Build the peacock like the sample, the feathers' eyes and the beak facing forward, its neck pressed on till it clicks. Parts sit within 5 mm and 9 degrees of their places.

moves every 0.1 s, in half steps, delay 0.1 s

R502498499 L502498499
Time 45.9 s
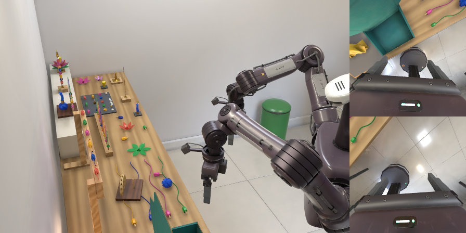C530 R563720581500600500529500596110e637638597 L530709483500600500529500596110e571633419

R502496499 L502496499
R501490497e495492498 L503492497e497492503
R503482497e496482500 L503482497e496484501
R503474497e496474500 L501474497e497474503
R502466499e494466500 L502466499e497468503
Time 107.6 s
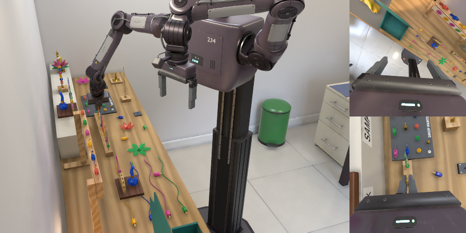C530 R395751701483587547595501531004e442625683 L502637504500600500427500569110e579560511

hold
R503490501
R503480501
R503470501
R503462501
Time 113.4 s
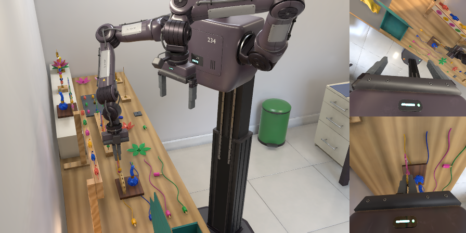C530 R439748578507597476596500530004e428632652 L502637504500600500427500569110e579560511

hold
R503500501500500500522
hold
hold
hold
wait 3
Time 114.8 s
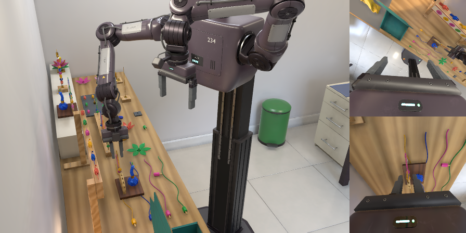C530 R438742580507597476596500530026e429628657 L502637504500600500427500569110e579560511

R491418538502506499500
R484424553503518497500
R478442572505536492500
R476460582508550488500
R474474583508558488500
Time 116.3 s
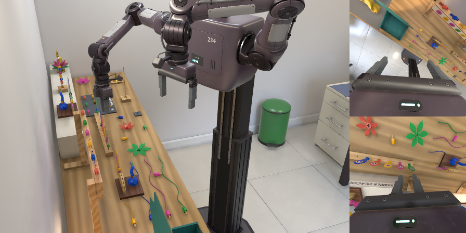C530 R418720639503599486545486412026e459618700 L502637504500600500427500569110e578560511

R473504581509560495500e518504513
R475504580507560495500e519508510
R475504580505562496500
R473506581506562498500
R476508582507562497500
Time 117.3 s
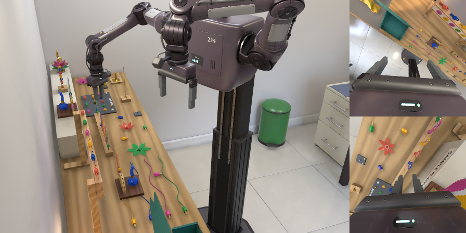C530 R402725684500600495434497425026e465620703 L502637504500600500427500569110e578560511

R475516580504560500500e479512489
R473520585504556500500
R474530583504546500500
R477540573503528501500
R481546552503512501500e442496454
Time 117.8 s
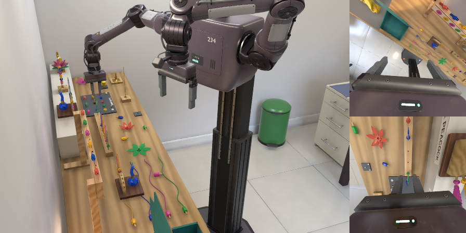C530 R393734708499600499405499468026e456622697 L502637504500600500427500569110e579560511

R489552528503504501500e440496450
R497556510501500502500e447502450
R503554501
R508546499
R507534497
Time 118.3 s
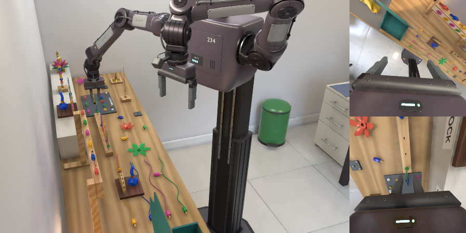C530 R391748712499600500405499469026e443624684 L502637504500600500427500569110e579560511

R506518498
hold
hold
R504496499500500500500
hold
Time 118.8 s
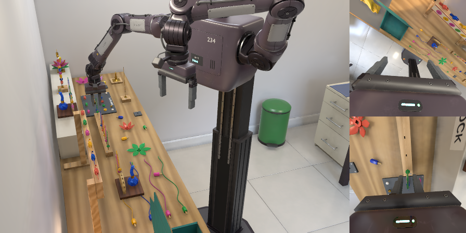C530 R392752712499600499405498469026e441626683 L502637504500600500427500569110e579560511

hold
hold
hold
hold
hold
R504496500500500500474
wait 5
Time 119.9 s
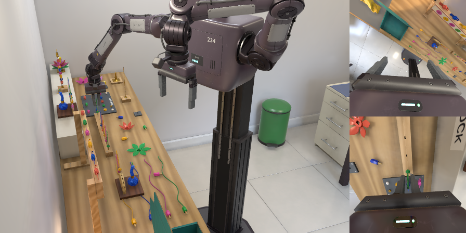C530 R392751712499600499405499469004e441626683 L502637504500600500427500569110e579560511

hold
hold
R502490499
R502480499
R504468499
R504460499
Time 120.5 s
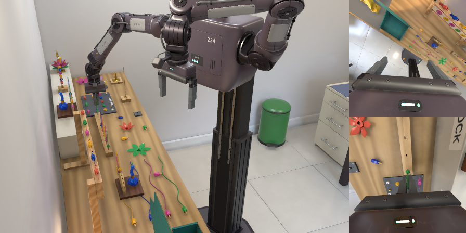C530 R391749712499600500405499469004e443624685 L502637504500600500427500569110e579560511

R510450492e531478537
R521444477e539470541 Le493498498
R532440456497500499500e544464541 Le493502498
R541440433492500497500e550468541
R542446415488500496500
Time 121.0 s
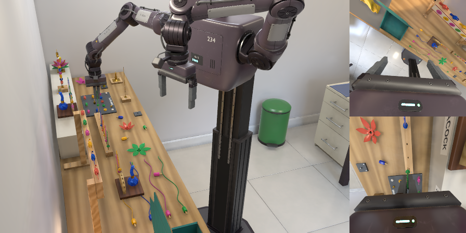C530 R396735705499600498405498469004e456615698 L502637504500600500427500569110e579561511

R547454409485500495500
R546460407485500495500
R545464406485502495500
R545466404487502494500
R545468404487500494500
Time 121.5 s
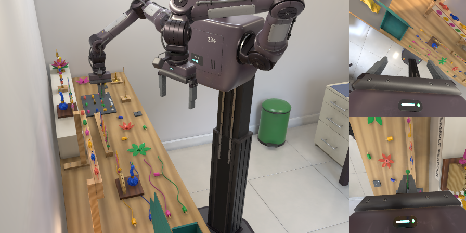C530 R408724680503599486405499470004e467610703 L502637504500600500427500569110e578560511

R542470403485500495500e516508509
R542470403485500495500
R540470403485500495500
R540472403487500494500
R537474400487500494500
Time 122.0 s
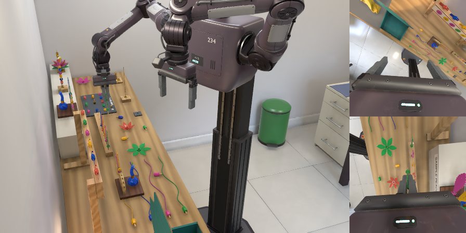C530 R419716654508596474405500470004e469612705 L502637504500600500427500569110e578561511

R536476398486500497500
R536478398488502496500e483520494
R535480401490500497500e473522485
R532482400495500498500
R532486400497500499500
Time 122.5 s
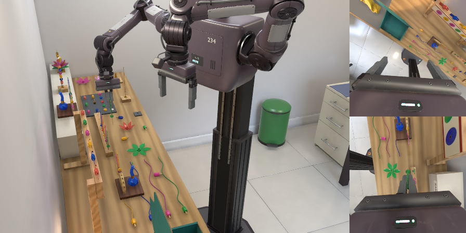C530 R428710626511593465405500470004e463615702 L502637504500600500427500569110e578561511

R530492399
R527496398
R526504400
R525514403
R524526405
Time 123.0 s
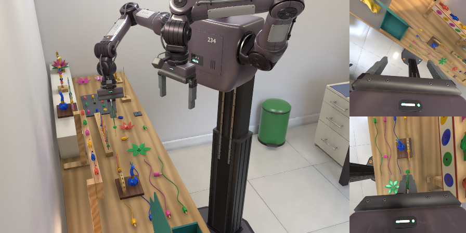C530 R435710598511593464405500470004e445619687 L502637504500600500427500569110e578561511

R521540409
R519554420
R516564436e458526418
R514564454
R510554470
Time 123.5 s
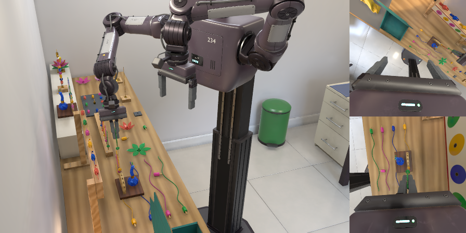C530 R440724576511593464405500470004e432626666 L502637504500600500427500569110e579561511

R509542484
R505526490
R504514494
hold
hold
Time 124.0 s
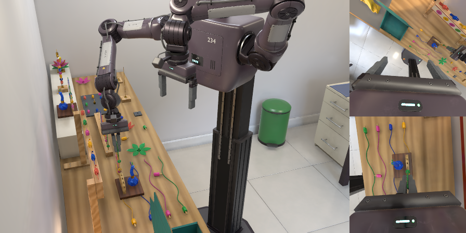C530 R441733571511593464404500470004e430629661 L502637504500600500427500569110e579561511

hold
hold
hold
R501498502
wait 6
R503500501
R504504500
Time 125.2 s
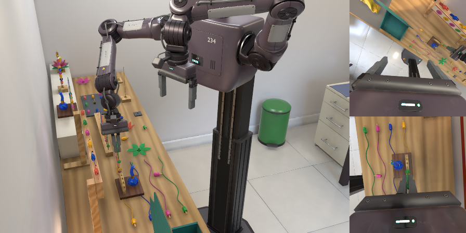C530 R440733572511593464404500470004e430629661 L502637504500600500427500569110e579561511

R506508500
R504508499
R504508499
R503508497
R503506497
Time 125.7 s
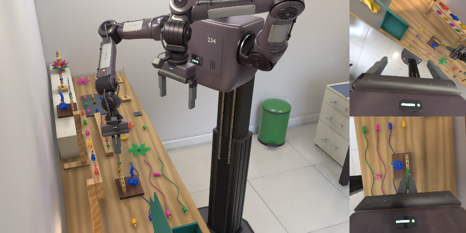C530 R441735571511593464405500470004e430630660 L502637504500600500427500569110e579561511

R505506496
R505508496
R503508497
R504508499
R504508499
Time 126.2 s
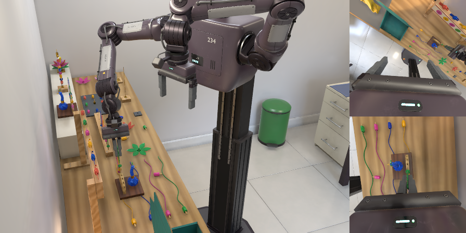C530 R441738570511593464404500470004e430632658 L502637504500600500427500569110e579561511

R503508497
R503506497
R503506497
R503508497
R504508499
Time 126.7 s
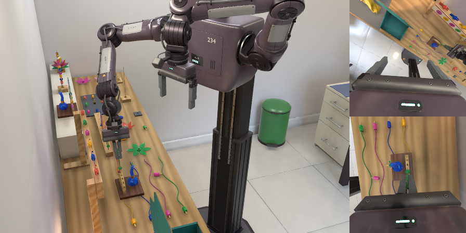C530 R441740569511593464404500470004e430633656 L502637504500600500427500569110e579561511

R506508498
R506506498
hold
hold
R503498501
hold
